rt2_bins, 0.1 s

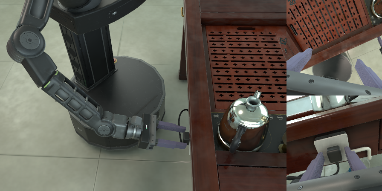R 636 -238 671, 75 61 -25, 63 -78 -1, 53. L 526 90 1059, 0 0 -100, 0 -100 0, 110. Camera 914 -695 1507, -46 46 -76, 74 67 -3

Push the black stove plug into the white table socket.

0 123 124 129 128 128 128 92 128 128 128 128 128 128 0
